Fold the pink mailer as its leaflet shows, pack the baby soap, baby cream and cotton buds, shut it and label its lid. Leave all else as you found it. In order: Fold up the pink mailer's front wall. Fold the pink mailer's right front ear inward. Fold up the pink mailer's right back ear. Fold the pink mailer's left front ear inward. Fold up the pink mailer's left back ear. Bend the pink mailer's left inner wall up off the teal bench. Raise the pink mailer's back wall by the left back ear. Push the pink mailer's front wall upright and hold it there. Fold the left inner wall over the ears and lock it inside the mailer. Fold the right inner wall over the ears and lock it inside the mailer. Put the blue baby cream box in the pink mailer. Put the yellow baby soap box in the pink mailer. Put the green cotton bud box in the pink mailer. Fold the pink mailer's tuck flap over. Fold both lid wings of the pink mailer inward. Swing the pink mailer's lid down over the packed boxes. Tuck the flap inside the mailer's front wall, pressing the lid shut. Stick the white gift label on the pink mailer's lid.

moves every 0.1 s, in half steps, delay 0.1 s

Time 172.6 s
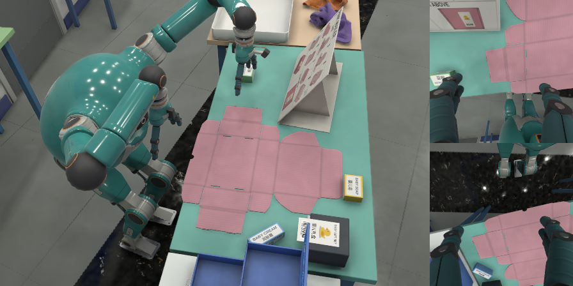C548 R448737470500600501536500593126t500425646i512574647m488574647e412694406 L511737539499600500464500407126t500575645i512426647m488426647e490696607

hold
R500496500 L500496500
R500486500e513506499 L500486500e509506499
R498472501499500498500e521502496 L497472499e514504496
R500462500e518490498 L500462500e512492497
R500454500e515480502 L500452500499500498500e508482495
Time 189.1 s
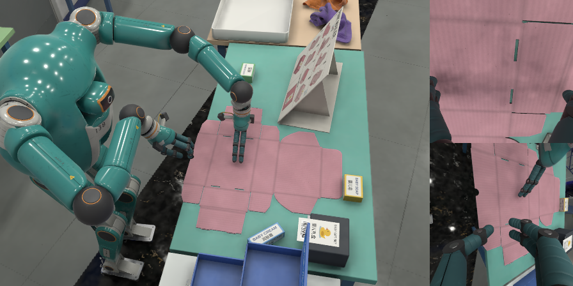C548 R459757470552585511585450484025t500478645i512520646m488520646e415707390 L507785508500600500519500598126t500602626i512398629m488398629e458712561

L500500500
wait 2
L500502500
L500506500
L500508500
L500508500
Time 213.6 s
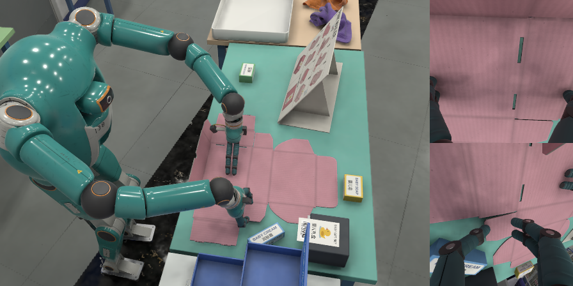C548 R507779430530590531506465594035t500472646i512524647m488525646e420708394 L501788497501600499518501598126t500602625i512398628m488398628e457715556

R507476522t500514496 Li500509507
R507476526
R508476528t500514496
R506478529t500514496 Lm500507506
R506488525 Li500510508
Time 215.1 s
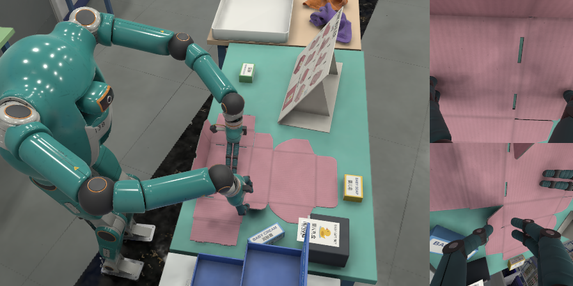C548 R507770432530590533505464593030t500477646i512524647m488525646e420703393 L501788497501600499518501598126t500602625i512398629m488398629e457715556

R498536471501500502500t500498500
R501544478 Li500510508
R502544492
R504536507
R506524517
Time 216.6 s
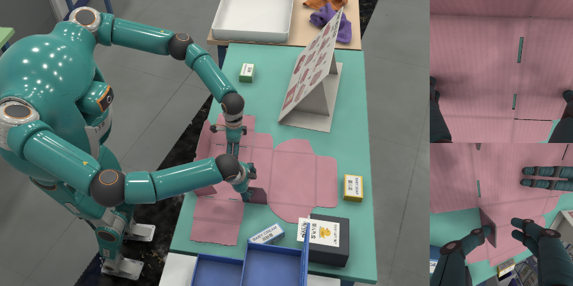C548 R512770448529588537505460592034t500474646i512524647m488525646e424705401 L501788497501600499518501598126t500602625i512397628m488397628e457715556

R517534553479506504500
R514542545480506506500
R512542535483504503500t500502500
R509534525489502502500
R506524513494502501500e509500525 Lt500493506i500513509
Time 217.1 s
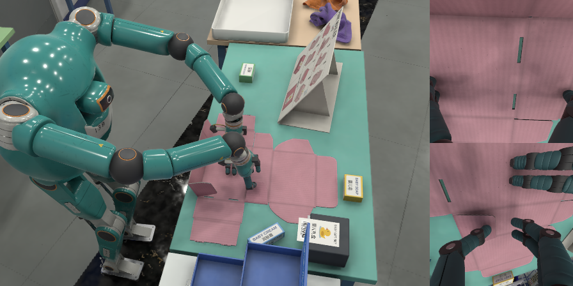C548 R515779460528594519510477597033t500475645i512524647m488525646e433706417 L501788497501600499518501598126t500602625i512397628m488397628e457715556

R503516505
hold
Rt500500501
R503510501501500502500t500499501 Lm500508506
hold
Lt500492507
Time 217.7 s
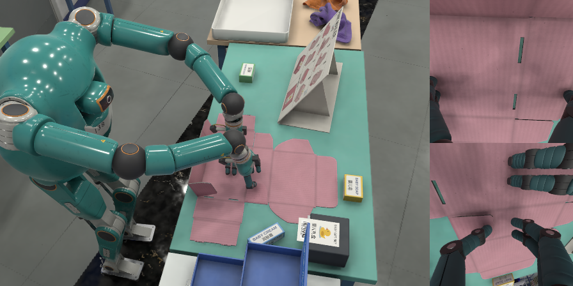C548 R515780461528595517511480597032t500475645i512524647m488525646e434705421 L501788497501600499518501598126t500602625i512398629m488398629e457715556

Li500511508
hold
R502506499
R500498493504498500500t500498501
R500486481511498498500 Lm500507506
R498472471515496498500
R495466461518494498500 Lm500507506
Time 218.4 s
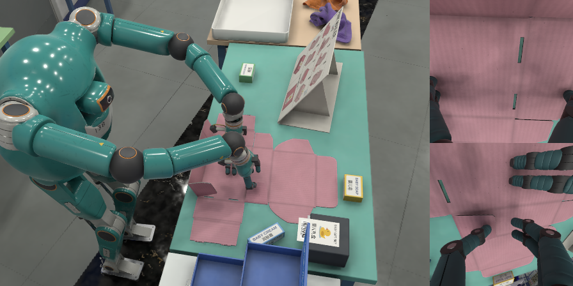C548 R515777459528594521510475596033t500474646i512524647m488525646e433705417 L501788497501600499518501598126t500602626i512398629m488398629e457715556

R494466452520494497500 Lt500492506i500511508
R490464447520496497500
R489458448516496499500t500498499i500503500m500502500 Lt500492506
R485454460507496503500t500490499i500511500m500510500 L492540505i500511508m500508506
R478452476496498509500t500482500i500519500m500518501 L492536505
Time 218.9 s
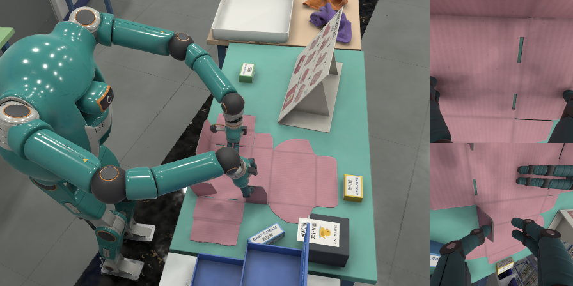C548 R511766447529589536505461592036t500472646i512526647m488526646e425703402 L501788497501600499518501598126t500602626i512398628m488397628e457715556

R466458495483502518500t500476500i500524500m500524501e501448497 L492524505t500492506
R454470510471504525500t500477500i500527500m500527500e514442519 L492506505m500508506
R448484518464506529500t500474499i500527499m500527499e523450537 L491480508t500488510i500514509m500514509
R446498522464506532500t500473498i500527497m500527497 L494452513t500489510i500514509m500514509
R453506520469504526500t500473493i500526492m500527492 L499428517t500490508i500511507m500511507
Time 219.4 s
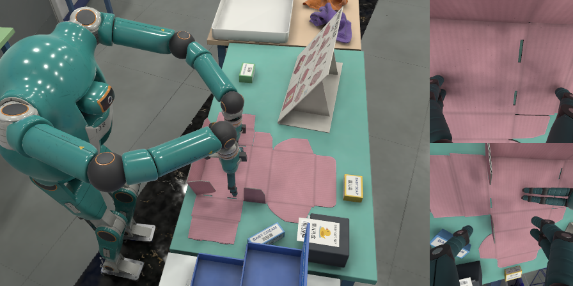C548 R499757447511598515514484598109t500437646i512563647m488563647e426690402 L500784498500600503519497598126t500592634i512408635m488407635e458713556

R463512516478504518500t500474487i500527487m500527487 L497416518t500488508i500511507m500510507
R473520510489502512500t500477484i500527484m500527484 L483426525502500499500t500487508i500513508m500513508
R482524509 L465440531500502496500t500489506i500512507m500513507
R485526507t500490491 L441464537499504491500t500490503i500512504m500514504
R485524507 L419486541498504489500t500492501i500512502m500512502e489486585
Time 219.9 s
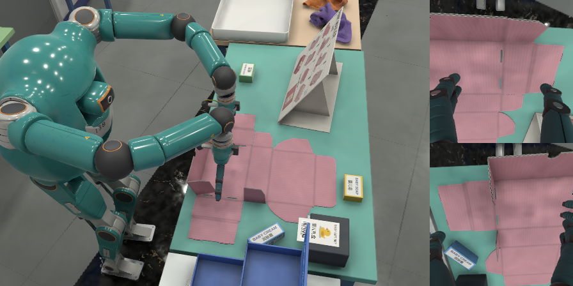C548 R491759450499600501517499599126t500402629i512601630m488601630e430688409 L495763505505600504520495598126t500575645i512425646m488425646e460703567

R485524507 L407500544495504489500i500513500m500512500
R487526506 L401504545495504489500i500511500m500512500
R490528506 L408506541495504489500t500495500i500511500m500512500
R490532506 L420506534496504490500t500490500i500511500m500512500
R492540505 L440506525499504494500t500490500i500511500m500512500
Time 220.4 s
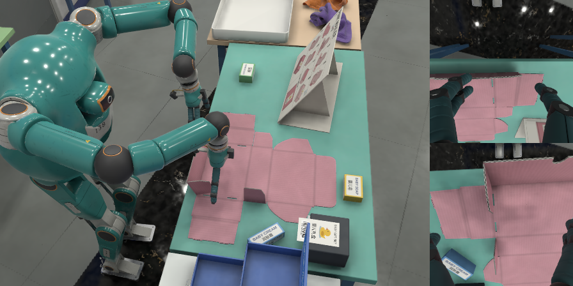C548 R488765452499600501517499599126t500398626i512602629m488602629e429691407 L470762517517598500523496597105t500566646i512444647m488445647e455701589

R494548501e503518505 L461506517501502497500t500491500i500511500m500512500
R498556501 L481506507500500500500t500492500i500511500m500512500
R500560500 L494504501t500491500i500511500m500512500
R500560500 Lt500491500i500512500m500512500
R500552500 Lt500490500i500512500m500512500
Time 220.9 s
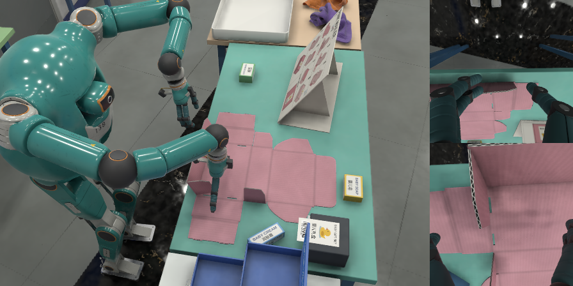C548 R487779453499600501517499599126t500398626i512602629m488602629e430697408 L463763520520598499524496597072t500551646i512461647m488463647e453701594

R498540501 Lt500490500i500512500m500512500
R500526500 L500502500t500490500i500506500m500505500
R499514498 Lt500489500i500506500m500504500
R500506500 Lt500488500m500502500
R500502500 Lt500488500
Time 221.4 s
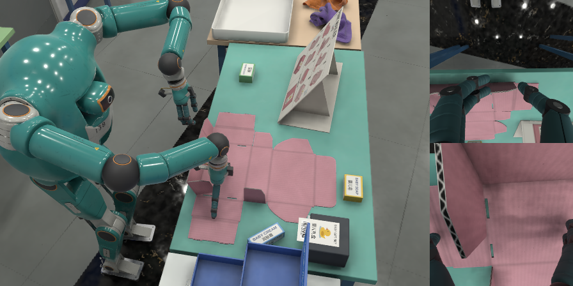C548 R486786453499600501517499599126t500398626i512602629m488602629e430702410 L463763520520598499524496597044t500535646i512474647m488474647e453701594

Lt500495499i500506499m500505499
Lt500497499i500501500m500501500
Lt500498500
hold
R497500502 L500504500t500498500i500499500m500499500
hold
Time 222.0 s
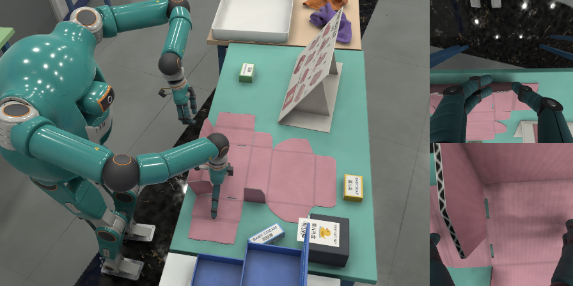C548 R486786453499600501517499599126t500398626i512602629m488602629e430702410 L463763520520598499524496597032t500526646i512477647m488477647e453701594

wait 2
R499502498
R500506500
R500510500
R500510500
R500510500
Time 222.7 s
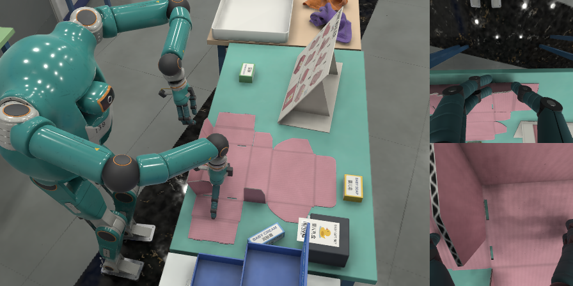C548 R486787453499600501517499599126t500398626i512602629m488602629e430703410 L463763520520598499524496597032t500525646i512476647m488476647e453701594

R498510501
R498510501
R500508500
R500500500 L500500500
Rm500499500
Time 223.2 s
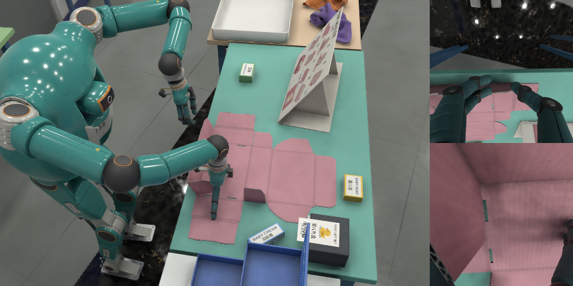C548 R486789453499600501516499599126t500398625i512603628m488603628e430704410 L463763520520598499524496597032t500525646i512476647m488476647e453701594

R500500500
hold
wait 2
R500504500498500501500m500502498
R500512500496500500500
R500522500494500501500m500503498
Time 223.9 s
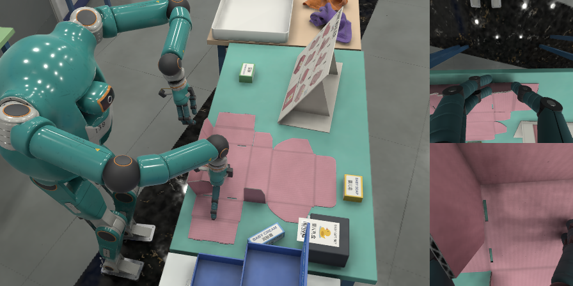C548 R486789453499600501517499599126t500398625i512603628m488601630e430704410 L463763520520598499524496597032t500525646i512476647m488476647e453701594

R497532499492500503500
R498536501490502504500i500499501
R498536501490502504500
Ri500497503m500498502
Ri500496503m500497502
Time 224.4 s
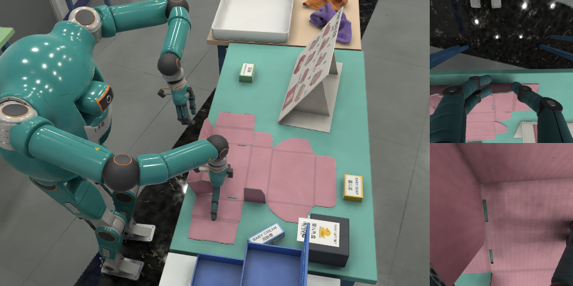C548 R486789453500600500517500599126t500398625i512605626m488605626e430705412 L462763520520598499524496597032t500525646i512476647m488476647e453701594

Ri500495504m500496503
Ri500494504m500496503
Rt500501501
Ri500495503m500497502
Rt500502501i500496503m500497502
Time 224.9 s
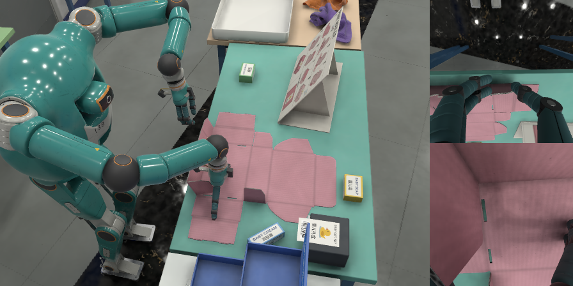C548 R487789453500600501517499599126t500397625i512602628m488603628e430705411 L462763520520598499524496597032t500525646i512476647m488476647e453702594

L506500499
L507506500
Rt500503502m500497502 L509516499
L513528499
L517538497499502498500
L518546496
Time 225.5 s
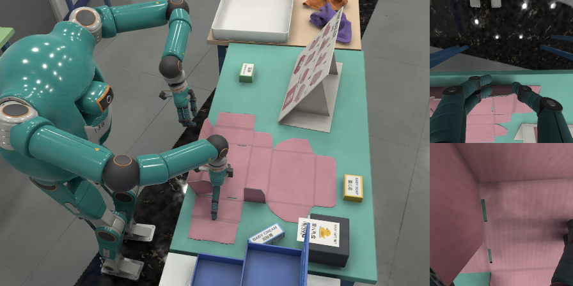C548 R487789453500600501516499599126t500397625i512603628m488603628e430705411 L463767520520598499524496597032t500525646i512476647m488476647e453703594

L521550496499506498500t500501500i500499500m500499500
Ri500495503 L522542498501514494500
Rt500503502 L522532498504522491500t500504500i500496500m500496500
L523518495507536489500
R496538498 L523506495511546484500t500504500i500496500m500496500
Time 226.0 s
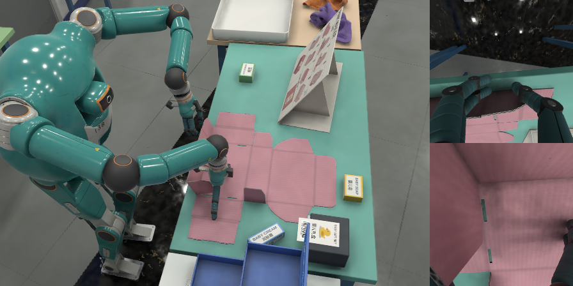C548 R487789453500600501516499599126t500397625i512602628m488603628e430705411 L468778519524597498534494594035t500527646i512475647m488475647e452709593

Rt500504502i500496503 L522498493513552483500t500504500i500495500m500495500
L522496493514556484500t500504500
L524494490512560485500t500508500i500494500m500493500
Rt500503502m500496503 L525494487514560489500t500506500m500496500
L524494482516558492500t500508500i500494500m500494500
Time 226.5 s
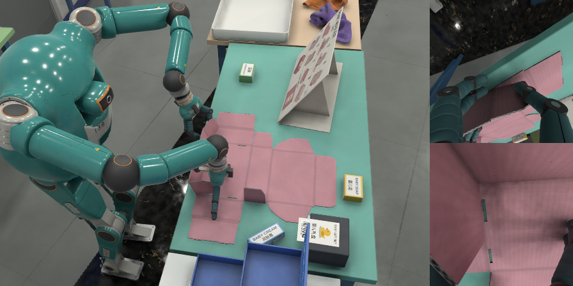C548 R487789453500600500516500599126t500398625i512603628m488603628e430705411 L473778517536593493573477565049t500534646i512468647m488468647e453706593

Ri500495504 L523492476516556495500i500497500m500497500
L517492471515554498500i500498500
L514492465514548503500t500497500i500503500m500503500
Ri500494504 L511496465511536507500t500495500
Rm500495504 L508498467508526509500t500495500i500505500m500505500
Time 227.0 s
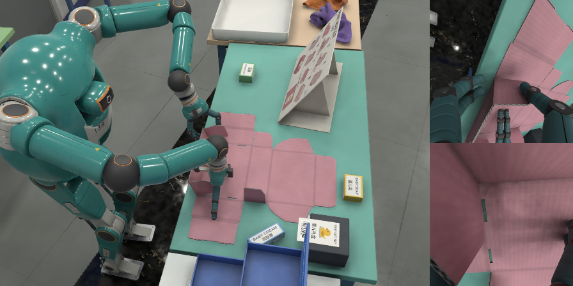C548 R487789453500600500516500599126t500398625i512603628m488603628e430705411 L477775510534593488593468517059t500540646i512464647m488464647e455700588

L506500472507518512500t500495500i500505500m500505500e511486469
Rt500504503i500494504 L507500477506512513500t500495500i500506500m500505500
L504502481504510514500t500499500i500506500m500505500
Rm500494504 L502502485504508514500t500501500i500506500m500505500
Rt500504503 L501502487503510512500i500506500m500505500
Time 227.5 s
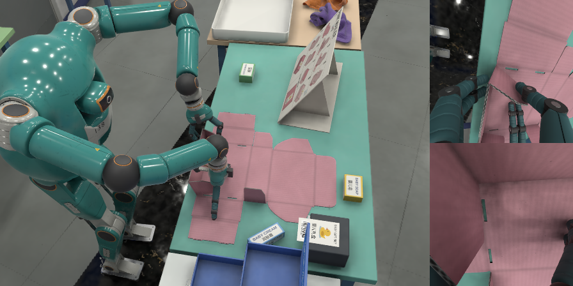C548 R487789453500600501516499599126t500398625i512603628m488603628e430705411 L478775503522597489598478499045t500533646i512472647m488471647e458697580

Ri500494504 L503502489503512512500i500506500m500505500
L501504490503512512500i500506500m500502500
L501504490502510511500i500506500m500499500
L500504493503508508500t500495499i500503499m500503499
L500504496503506505500t500491498i500504498m500506498
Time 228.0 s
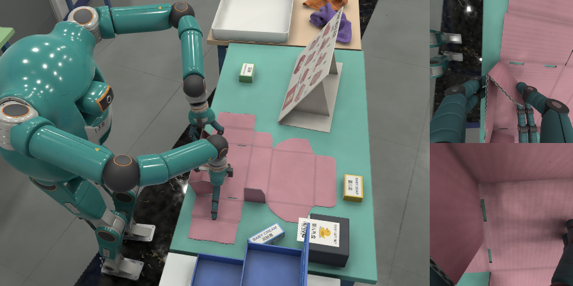C548 R487789453500600501516499599126t500397625i512602629m488602629e430705411 L476775500510599490599489488040t500534646i512479647m488475647e459698576

L498504497502502503500
L498504497t500493499i500506498m500505499
Rt500505504i500495504 L498502497499500503500i500506499m500505500
L501502497499502503500t500495499i500506498m500505499
Rm500496503 L501502497501502502500t500495499i500506498m500505499
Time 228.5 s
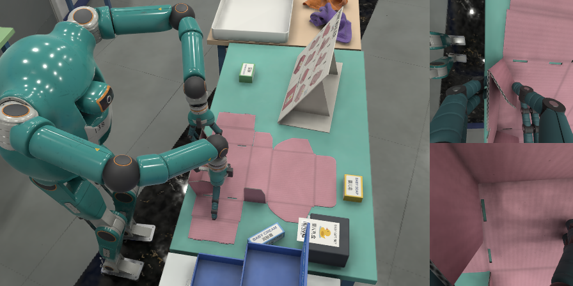C548 R487789453500600501516499599126t500397625i512602629m488602629e430705411 L475775499507599491599492486027t500526644i512483646m488481645e459698575

Ri500495504 Lt500494499i500506498
Rt500506504 Lt500496499
L504502500500502500500t500494499i500507499m500506499
Lt500494499i500507499m500507499
Rm500495504 Li500507499
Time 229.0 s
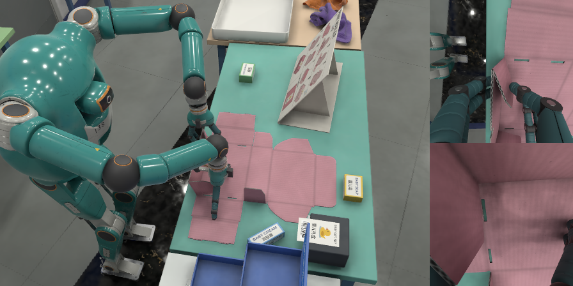C548 R487789453500600500516500599126t500398625i512603628m488603628e430705411 L474775499506599491598492484018t500521643i512487645m488486645e459698574

Lt500495499i500507498m500506499
Ri500494505 Lt500495499i500507498m500505498
Rm500494504 Lm500505498
Ri500493505 Lt500496500i500506499m500505499
Rm500494505
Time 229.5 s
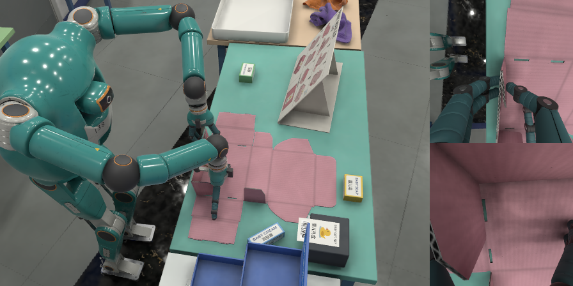C548 R487789453500600500516500599126t500398625i512603628m488603628e430705411 L474775499506599491598492484006t500515643i512493645m488492644e459698575

Ri500493505 Lt500496499i500506498m500505499
Rm500494504 L507504500t500495498i500507498m500506498
Rm500493505 L508504502500498500500
L513504506498496497500t500497499i500503499m500502499
Ri500493505 L516504511497492492500t500499500i500499500m500499500
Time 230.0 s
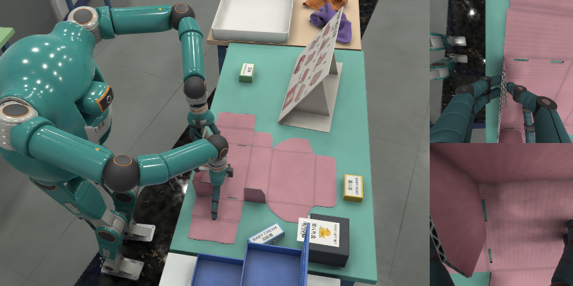C548 R487789453500600501516499599126t500398625i512603628m488603628e430705411 L475775499507599491599492485005t500515644i512494645m488493644e459698575

Rt500505504 L517504520496486486500t500501500i500498500m500498500
L517502527493482481500t500501500i500500499m500501500
L514490529493480481500t500501500i500500499m500501499
L506478529494482483500t500503500i500498499m500500499
L501464525494486487500t500513500i500483500m500486499
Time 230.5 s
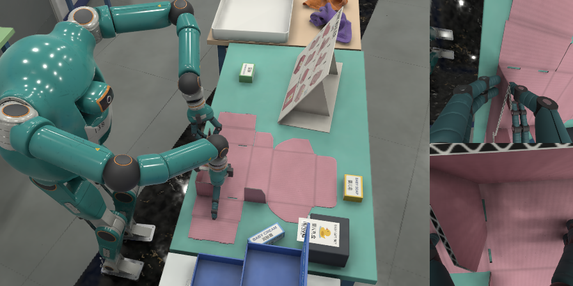C548 R487789453500600501517499599126t500398625i512602628m488602628e430705411 L478774504521597488598478498011t500517644i512491646m488488646e458697582

L501452521497492495500t500521501i500479501m500479500e491464527
Rt500506505 L512450519494488501500t500509501i500489501m500486500
L527458516489476509500t500498501m500497501
L548472517483458515500t500492500m500504500
R495540496 L573482516477442519500m500504501
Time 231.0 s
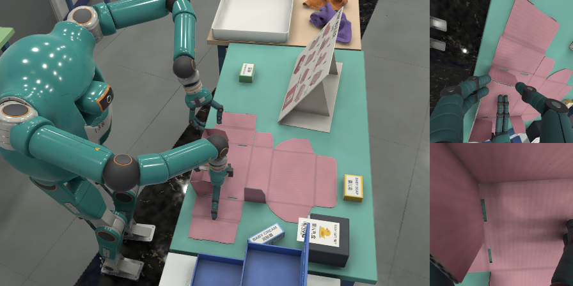C548 R487789453500600501517499599126t500397625i512602628m488602628e430705411 L480762510527595485596475515041t500531645i512475646m488471646e455690590

L588492513470434524500
Rt500507505 L596498513465428524500
L598508514465428524500
L600520513468432525500e506528487
L596536513471440525500e508534476
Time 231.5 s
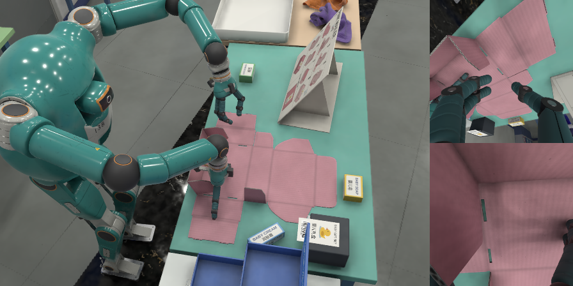C548 R487789453500600501517499599126t500398625i512602628m488602628e430705411 L502759514520594473569506572033t500526645i512476646m488475647e454695593

L590550512473450521500
L576560509477462517500
L558562506484472512500
L536558506493484507500
L518550503497492502500
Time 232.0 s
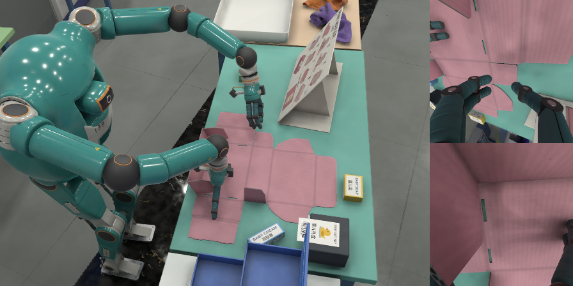C548 R487789453500600501517499599126t500398625i512602628m488602628e430705411 L523771516516590459530535589033t500526645i512476646m488475647e456707584

L508538502
L504526500
L504516500
Rt500507506
hold
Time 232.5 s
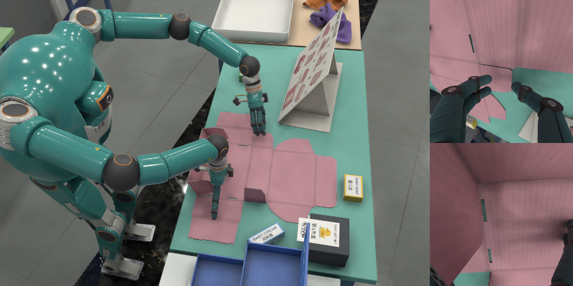C548 R487789453500600501517499599126t500398625i512602628m488602628e430705411 L525779517517589458526537589033t500526645i512476646m488475647e456712581

hold
Rt500508506i500494505
hold
L506504499
Rt500508506 L508504497
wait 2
Rt500508506
Ri500493506
L504508500
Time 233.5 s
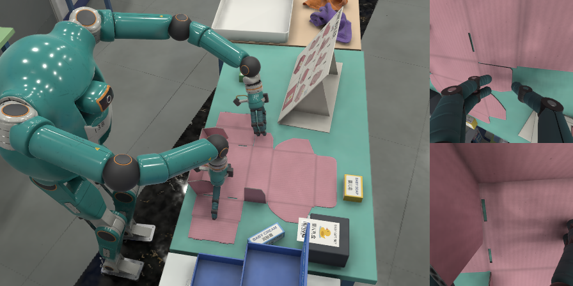C548 R487789453500600500517499599126t500398625i512603628m488603628e430705411 L526779517517589458526537589033t500526645i512476646m488475647e456712580

Ri500492506 L504510500
L504514500
Rt500508506m500493505 L504514500
Ri500492506 L504504500
Lt500501501
hold
